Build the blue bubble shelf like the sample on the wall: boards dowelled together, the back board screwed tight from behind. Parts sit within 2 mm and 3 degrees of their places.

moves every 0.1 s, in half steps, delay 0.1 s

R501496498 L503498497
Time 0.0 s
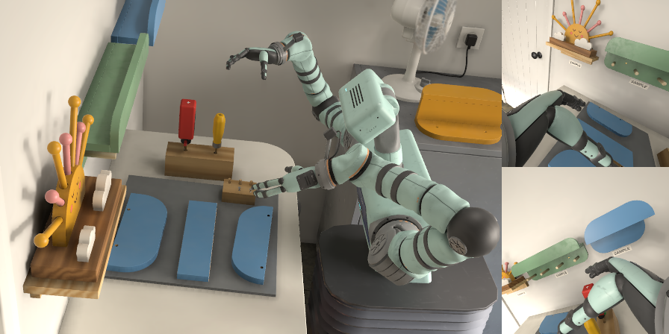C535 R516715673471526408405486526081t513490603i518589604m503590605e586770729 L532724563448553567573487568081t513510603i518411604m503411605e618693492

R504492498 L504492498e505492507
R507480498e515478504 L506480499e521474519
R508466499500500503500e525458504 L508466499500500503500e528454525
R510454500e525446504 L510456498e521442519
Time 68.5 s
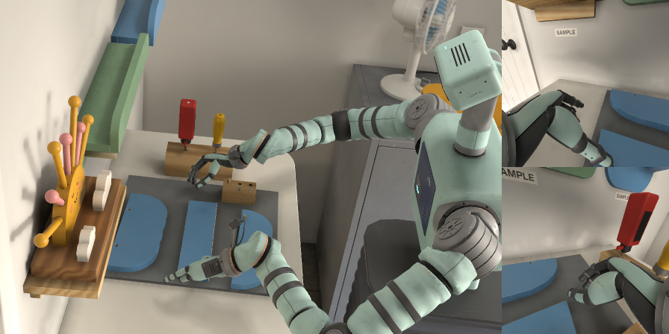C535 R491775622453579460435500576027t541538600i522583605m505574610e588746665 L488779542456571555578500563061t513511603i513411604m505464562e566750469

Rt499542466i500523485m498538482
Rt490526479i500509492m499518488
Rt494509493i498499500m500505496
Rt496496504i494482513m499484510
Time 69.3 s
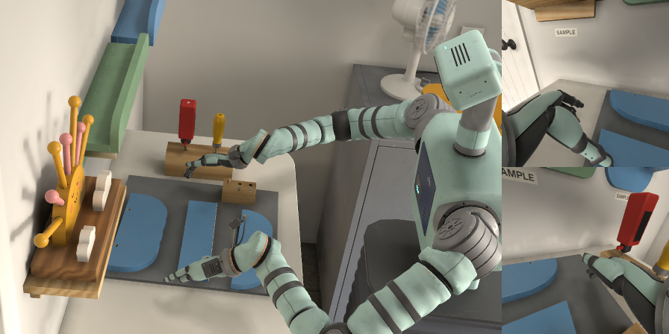C535 R491775622453579460435500576000t540566574i514566608m503555597e588746665 L488779542456571555578500563061t513511603i513411604m505464562e566750469

Rt482478494i500486497
Ri500496499m500498493
Rt495496498i500497499m500500495
Rt498499499i500498499 Lt504498501i500498499m500500501
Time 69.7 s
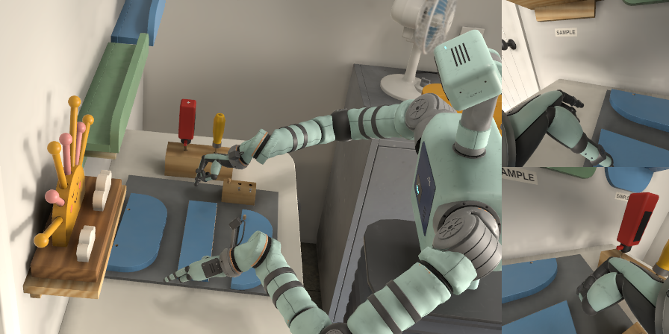C535 R491775622453579460435500576000t520539568i514542605m505536566e588746665 L488779542456571555578500563061t513511603i513411604m505464562e566750469

Rt499499499 Lt529480501i502492496m499501512
Lt548454491i505479488m498476538
Lt546431474i508474482m498432538
Lt516422461i508477482m499413515
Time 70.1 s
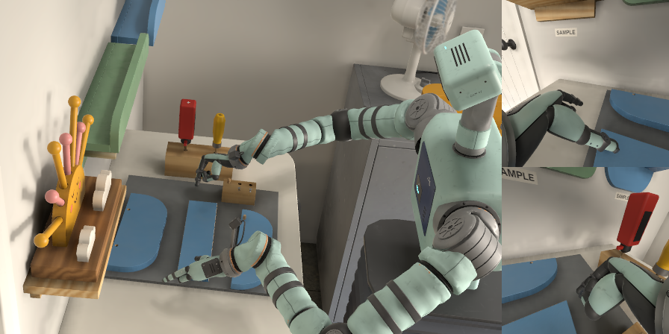C535 R491775622453579460435500576000t518538567i514540604m505537562e588746665 L488779542456571555578500563045t549486602i516398597m504458588e566750469

Lt492440466i505487487m500430491
Li502494493
Lt488489495i499501501m500491493
Lt494504505i494519516m500517510
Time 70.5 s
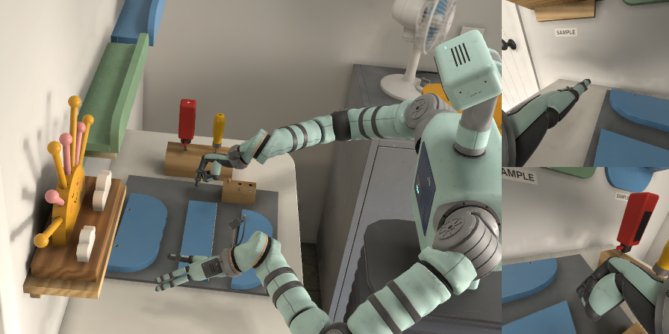C535 R491775622453579460435500576000t518538567i514540604m505537562e588746665 L488779542456571555578500563026t554417564i522380582m503377591e566750469

Lt492517510i491547526m500558512
Lt484529510i494570520m501582485
Lt474537501i498563508m502567463
Lt476531494i501539499m502534460
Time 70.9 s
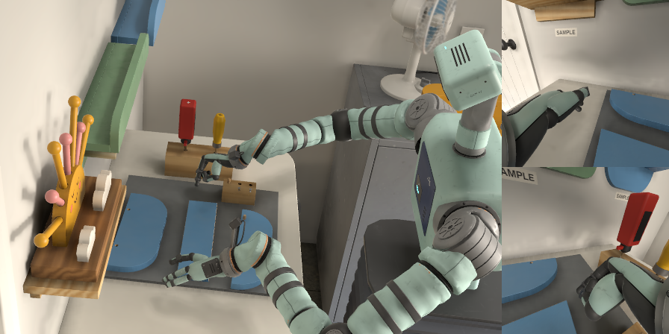C535 R491775622453579460435500576000t518538567i514540604m505537562e588746665 L488779542456571555578500563000t540435575i514432608m504446596e566750469

Lt482522493
Li500504499
Lt495504498i500503499m500500497
R501514498 L504506498t498502498i500503499
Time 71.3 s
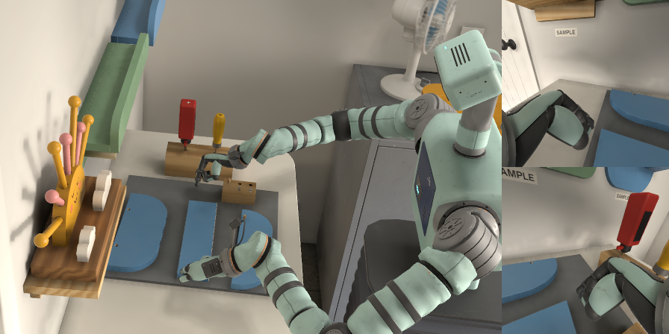C535 R491775622453579460435500576000t518538567i514540604m505537562e588746665 L488779542456571555578500563000t519461568i515457605m505463564e566750469

R503546497 L507524498t499501499m500500499e503504503
R503558497 L506532499e503508505
R503544497 L503532503e504510508
R503526493 L502524507e503512512
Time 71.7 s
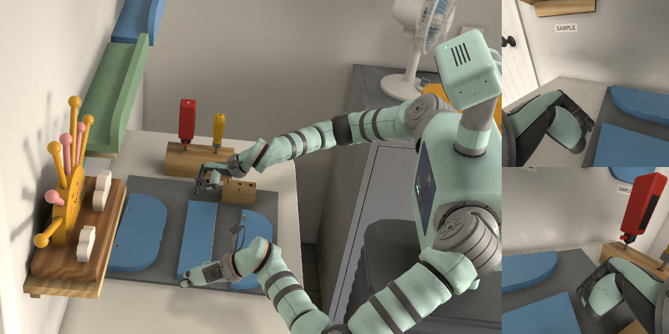C535 R491785621453579460435500576000t518538567i514540604m505537562e589750662 L489785542456571555578500563000t518463567i515459605m505463562e567752470

R503512490 L502512510e505514517
R501504486 L503506512e506516518
R501500483 L503500512e505514519
R501498486 L503498512e502510517
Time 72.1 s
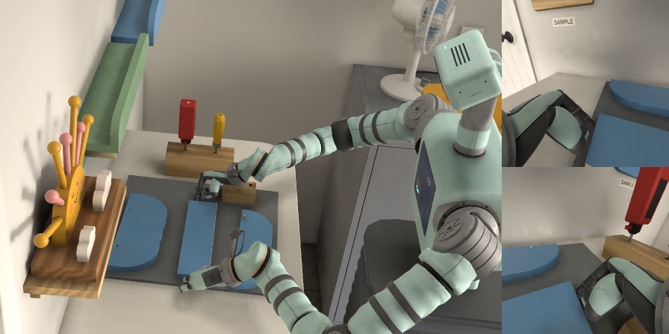C535 R491788619453579460435500576000t518538567i514540604m505537562e589752660 L489788545456571555578500563000t518463567i515460605m505463562e568755474

R502496488i499503501 L502496510i500501500
R500492490i500503501 L502492510
R499486492i501496499 L501484508i500503499
R502476494 L503474505i501505499
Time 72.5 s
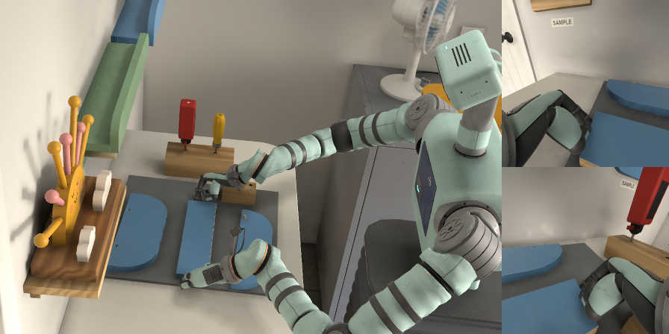C535 R491788617453579460435500576000t518538567i513548606m505537562e588752660 L489787546455571555578500563000t518463567i514456606m505463562e568756475

R508464496i502488497 L509466502
R517458495e497486513 L517458501i501506498
R522454495 L523454500i501506498
R528452494 L529452503i501506498e498494493
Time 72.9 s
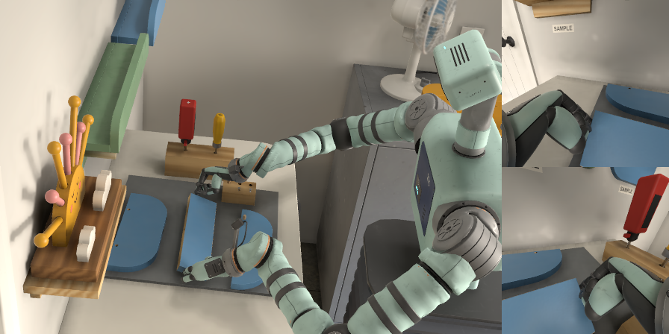C535 R493781618453579460435500576000t518538567i514543606m505537562e589750663 L491780546455571554578501563000t518463567i514455606m505463562e568755473

R532452495i501493497 L533450503
R536456490 L534454502i501507498
R540458488i501493497 L535460498i501508497
R541462487 L535462498i502509497
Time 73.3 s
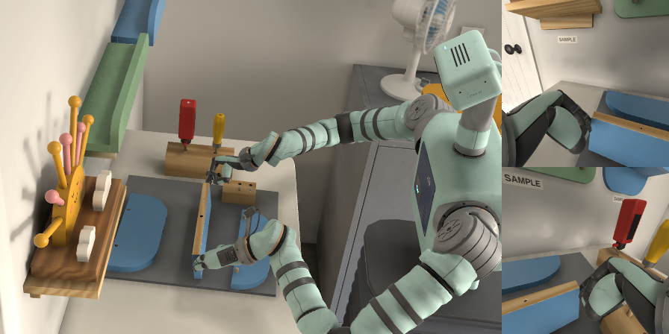C535 R500771617453579460435500576000t518537567i514540605m505537562e591748666 L498771545455571554578501563000t518463567i513453606m505463562e570755471

R542460485i501494498 L537462496i502510497
R548462485e508492512 L541464497i502511496e517520504
R552468483 L545468495i502512496e524526509
R557478484i501495498 L549478496e525524504
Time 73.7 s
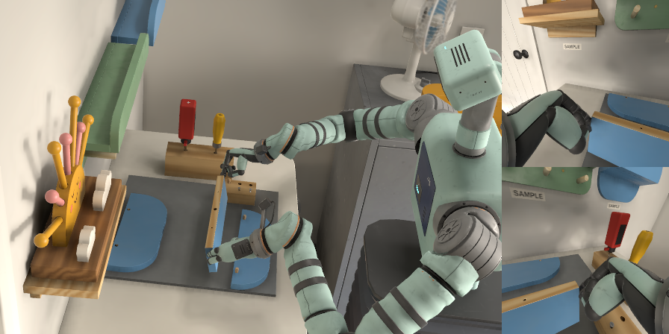C535 R509764615453579460435500576000t518537567i514541605m505537562e594747669 L505764543455571555578500563000t518463567i514455606m505463562e574759471

R558490485 L554490497i502511496e529526503
R552500486 L550498499i502512496e537532509
R543502488i501493498 L540502498i502513495e534530512
R534502489 L530502501i502514495
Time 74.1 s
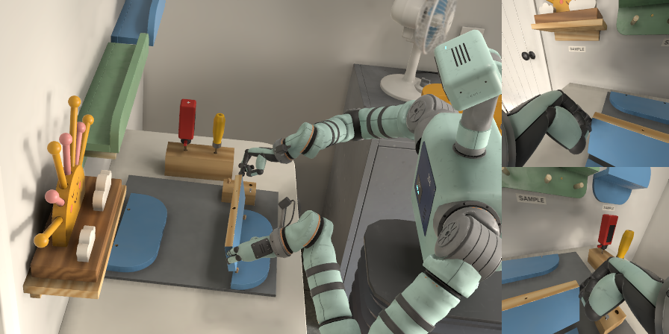C535 R521763614453579460435500576000t518537567i514541605m505537562e600749671 L516762541455571554578501563000t518463567i514458605m505463562e581765471

R524502489 L523502503
R516500490i502491497 L516500503i502510496
hold
Ri502489496
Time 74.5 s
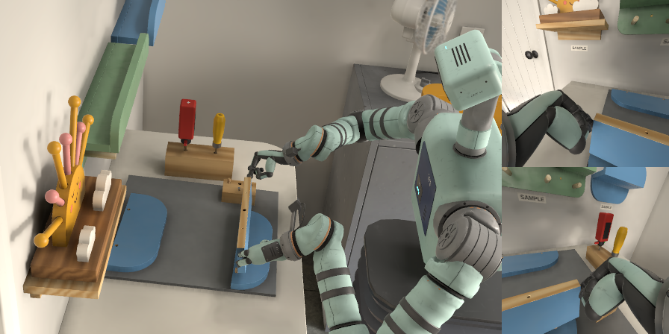C535 R525763613453579460435500576000t518537567i514545606m505537562e602750671 L519763541455571555578501563000t518463567i515461604m505463562e584767471

Ri501488496
Ri501488495
R503500493499500504500 L503500505502502504500
R505504491501500511500i502487495 L502506504501502511500
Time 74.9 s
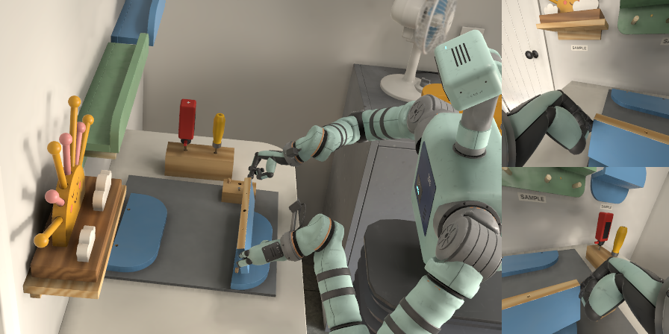C535 R525763613453579460435499576000t518537567i514544606m505537562e602750671 L519763541455571555578501563000t518463567i515462604m505463562e584767470

R506508489502500517500 L500512503503502515500i502508497
R506508489502502520500i502487495e520524491 L497512503505504517500
R506508489502502517500e521528486 L499510504505504517500i501508497
R504506488501500511500e517524485 L501508506503504512500i498507497
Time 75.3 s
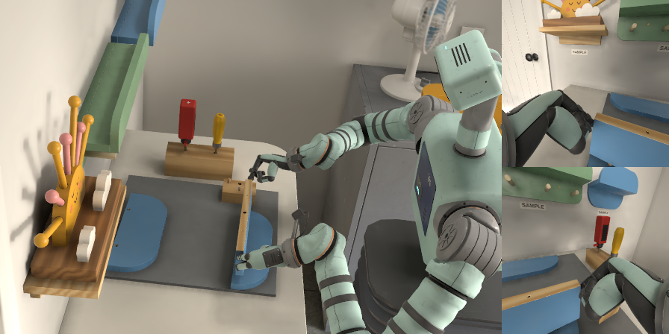C535 R525765613443573463437490577000t518537567i513545606m505537562e607754670 L518765540448564556578509562000t518463567i519461604m505463562e586765465

R503502490501498508500e510518488 L502504507501504508500i497507497e508504496
Ri503485494 L503500505502502504500
Ri503484494 Li500507497
Ri503484494
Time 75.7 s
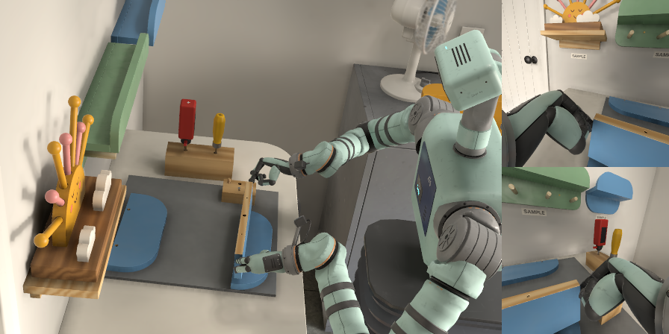C535 R526766612439571463438486577000t518537567i514543605m505537562e609756669 L518767540445561557578512561000t518463567i515461604m505463562e587766464

Ri503484493 L504498508i501506497
Ri503485493
Li500507497
Li500507498
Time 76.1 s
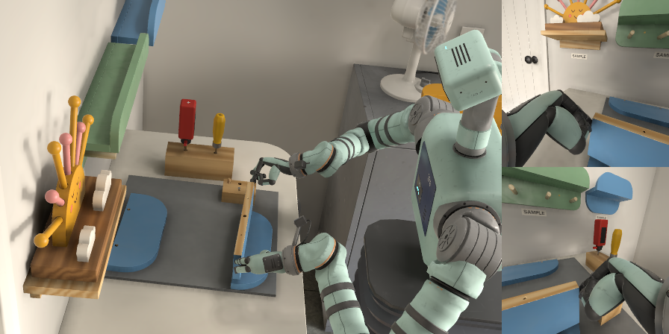C535 R526766612439571463438486577000t518537567i515539604m505537562e609756669 L518767540445561557578512562000t518463567i514459605m505463562e587766464

hold
hold
Ri502489495 Li502511496
Li501511496
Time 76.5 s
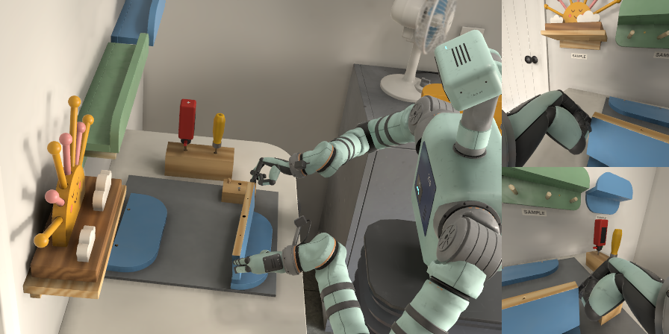C535 R526766612439571463437486577000t518537567i515537603m505537562e609756669 L518767540445561557578512562000t518463567i513455606m505463562e587766464

Li502512496
Li502513495
hold
Li502514495
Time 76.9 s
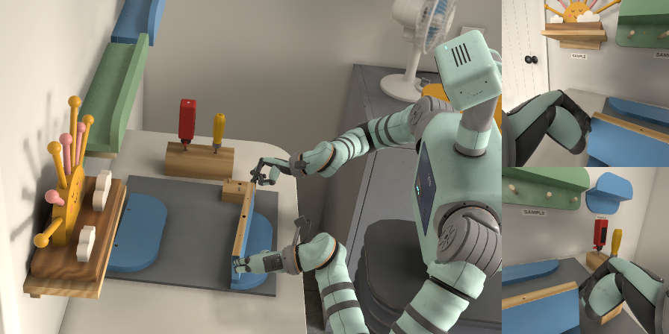C535 R526766612439571463437486577000t518537567i515538604m505537562e609756669 L518767540445561557578512562000t518463567i514455606m505463562e587766464

Ri502490495
hold
Ri502490496 Li503516494
Ri502491496 Li503515494
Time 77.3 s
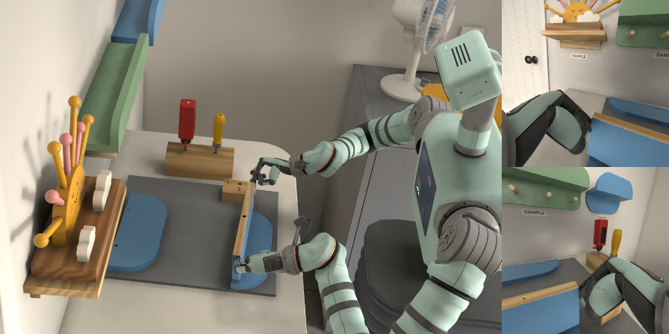C535 R526766612439571463437486577000t518537567i515539604m505537562e609756669 L518767540445561557578512562000t518463567i514457605m505463562e587766464

hold
Li503514494
Li503512494
hold
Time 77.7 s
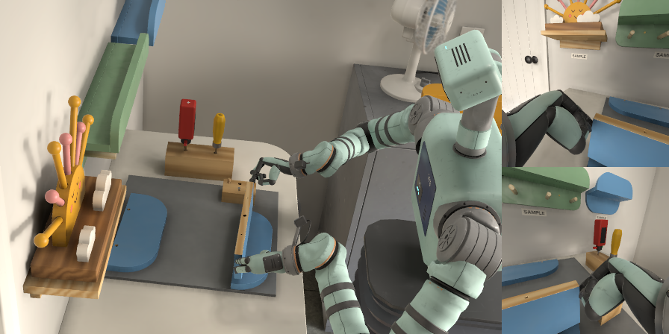C535 R526766612439571463438486577000t518537567i514541605m505537562e609756669 L518767540445561557578512562000t518463567i515461604m505463562e587766464

hold
hold
R498498493 L501498508
R495498493i502487495 L498498509i502511495
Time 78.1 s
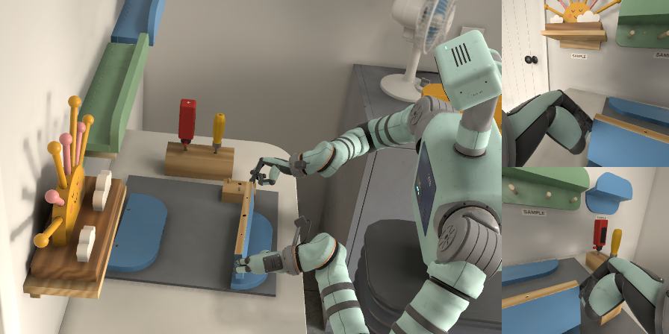C535 R525766612439571463438486577000t518537567i514542605m505537562e609756669 L518767540445561557578512562000t518463567i515461604m505463562e587766464

R495498493 L498498509
R495498493 L498498509
R495498491 L498500509
R495498491i499489495 L498500509i503514494
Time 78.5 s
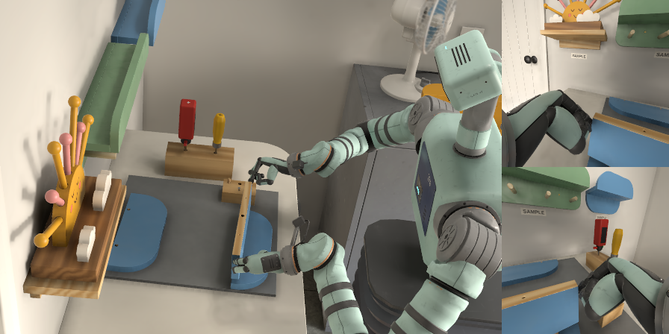C535 R524767613439571463438486577000t518537567i517539604m505537562e608756669 L517767540445561557578512562000t518463567i515459605m505463562e587766464

R495498491 L500498510
R496498492 L500498510
R499498492 L500498510
Li503514494
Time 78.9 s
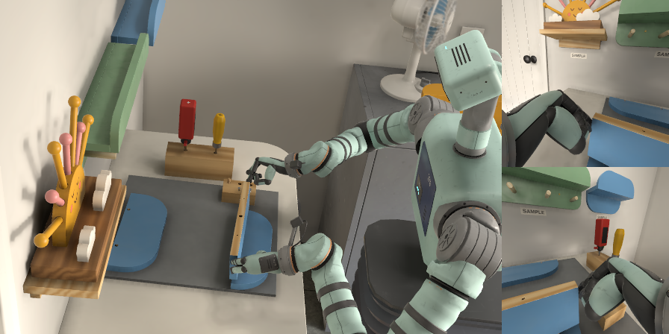C535 R523767613439571463438486577000t518537567i516538604m505537562e607756669 L516767540445561557578512562000t518463567i514459605m505463562e586765464

hold
Ri501491496
R500498490
hold
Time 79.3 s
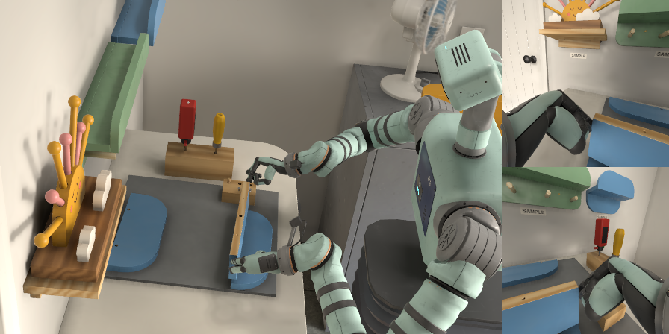C535 R523767613439571463438486577000t518537567i515539604m505537562e607756669 L516767540445561557578512562000t518463567i515461604m505463562e586765464

Ri502491496
hold
Ri501491497
R505496491 L507498508
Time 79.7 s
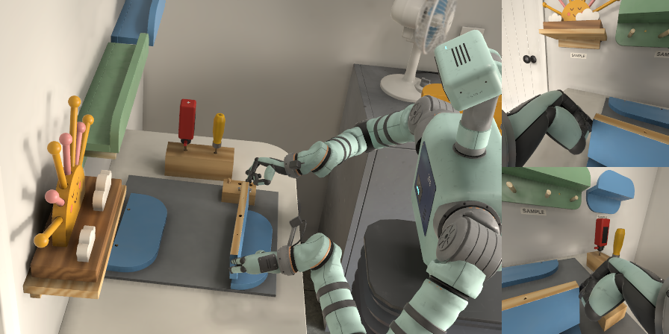C535 R523767613439571463438486577000t518537567i515540604m505537562e607756669 L515767540445561557578512561000t518463567i515461604m505463562e586765464

L507500508i502511495
R505498491 L507500508i503511495
R503498493i502488495 L507498508
R505498494i503487495 L507498508i502510495
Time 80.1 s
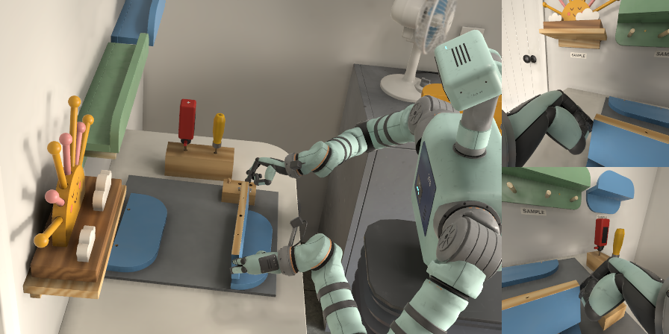C535 R523767613439571463438486577000t518537567i514543605m505537562e608756669 L516768541445561557578512561000t518463567i515462604m505463562e587766464

L507498508
R503496493i502486494 L507498508i502509496
R505496491i498486494 Li502510495
hold
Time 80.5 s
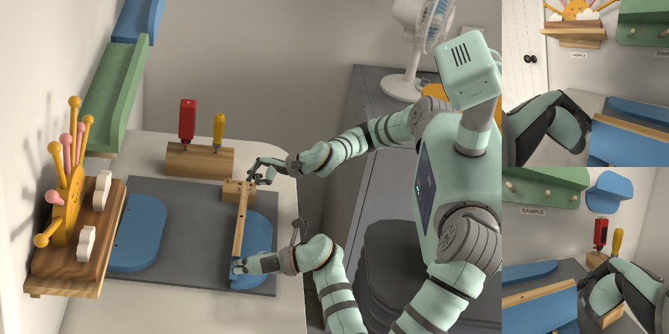C535 R524767613439571464438486577000t518537567i519540605m505537562e608756669 L517768540445561557578512562000t518463567i514458605m505463562e587766464

L504498508
hold
Li502509496
hold
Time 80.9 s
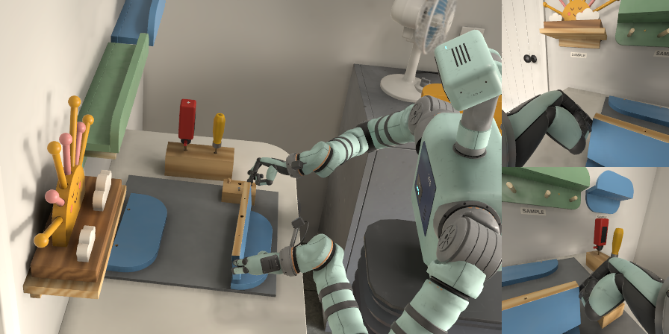C535 R524767613439571463438486577000t518537567i514540605m505537562e608756669 L517768541445561557578512561000t518463567i514460604m505463562e587766465

hold
Ri503488494 Li500512495
hold
L504496508
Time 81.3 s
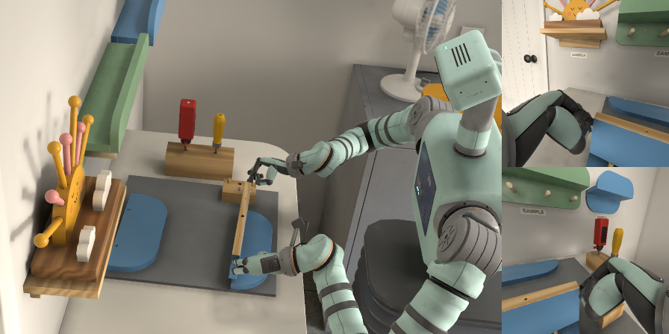C535 R524767613439571463438486577000t518537567i514541605m505537562e608756670 L517768540445561557578512562000t518463567i518458605m505463562e587766465

R502496488i503488495 L505494509i498513494
Ri504485494 L507492508
R503496490 L507494508
Ri503486494 L506496505
